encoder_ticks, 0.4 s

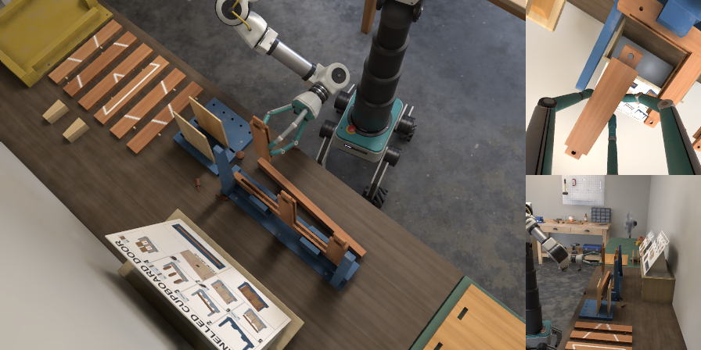R joints 54 38 -115 109 -41 -103 31, 580 -169 1072, 97 -25 -1, 25 97 2, 49, tips 0 -47 203, 21 10 200, -21 9 200. Torso joints 523. Base. Camera 1038 146 2255, -29 -23 -93, -45 89 -8
2665,2484,734,3286,1586,871,2402,49,0,-47,203,21,10,200,-21,9,200,523,0,0,2048

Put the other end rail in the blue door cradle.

2665,2479,735,3285,1587,867,2397,34,0,-19,199,12,-11,194,-11,-10,193,523,-4,-30,2047
